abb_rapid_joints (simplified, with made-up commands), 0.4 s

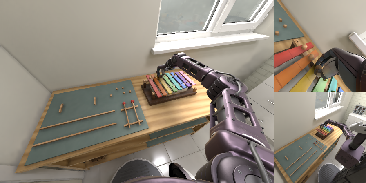R joints 79 52 -79 66 86 -53 -5, 631 -311 123, 0 0 -100, 95 31 0, 10, tips 12 26 104, 20 48 105, 5 49 105, -9 36 47, -18 35 42. Torso joints 611. Base. Head -13 47. Camera 129 -21 552, 66 -15 -73, -22 -97 0
MoveAbsJ [79.2,51.5,-79.0,66.1,85.7,-52.6,-5.0], v10, fine, tool0;
g_MoveTo 9.9;
Set_thumb [12.3,25.9,104.4];
Set_index [19.7,48.2,104.8];
Set_middle [4.9,48.6,105.0];
Set_ring [-8.5,36.0,46.9];
Set_little [-18.2,35.2,42.4];
Set_torso [611.4];
Set_base [0.0,0.0,0.0];
Set_head [-12.9,47.2];

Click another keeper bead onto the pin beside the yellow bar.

MoveAbsJ [79.7,51.9,-78.8,66.5,85.8,-53.5,-4.9], v20, fine, tool0;
g_MoveTo 19.6;
Set_thumb [12.4,22.8,104.1];
Set_index [19.7,54.7,104.6];
Set_middle [4.9,55.7,104.9];
Set_ring [-8.5,36.0,47.9];
Set_little [-18.2,34.2,43.4];
Set_base [0.0,0.1,0.0];
